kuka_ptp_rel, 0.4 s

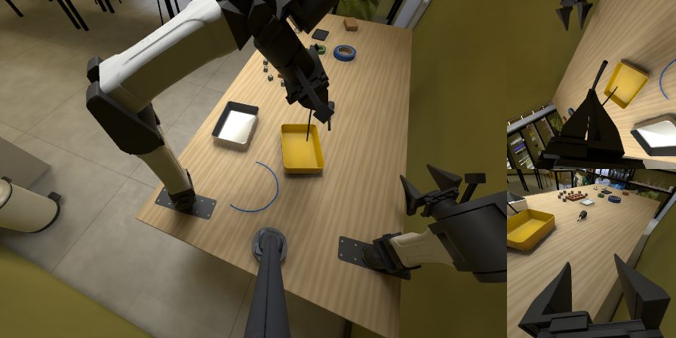R joints -60 -16 151 40 20 77, 291 -353 134, 83 44 -34, 54 -79 30, 75. L joints 52 1 69 68 83 77, 248 -41 325, 31 -59 -74, -26 70 -67, 3. Camera -96 19 628, 47 14 -87, 28 -96 0

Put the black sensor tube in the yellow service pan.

L: PTP_REL {A1 1.71, A2 -3.83, A3 8.64, A4 -0.40, A5 0.58, A6 0.43}
L: GRIP(0.0)
